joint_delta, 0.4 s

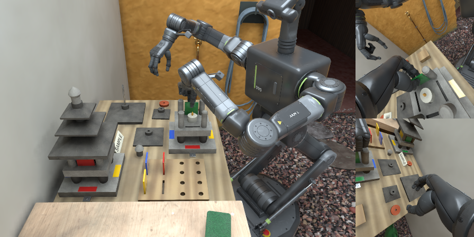R joints 147 85 -116 121 92 -75 24, 414 -349 196, 0 0 -100, 97 24 0, 51, tips 15 13 124, 24 79 125, 6 80 125, -10 40 66, -22 39 59. L joints 87 9 -64 91 103 -82 -33, 386 -111 142, -3 -4 -100, 41 91 -5, 1, tips 15 -36 124, 24 -51 126, 6 -52 125, -10 -42 56, -22 -42 51. Torso joints 214. Base. Camera 857 695 700, -37 -74 -56, -89 45 0

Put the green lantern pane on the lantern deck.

Rt500500500i500500500m500500500r500500500l500500500 L501499500499500500500503t500503500i500496501m500497500r500500501l500500500 B500500500
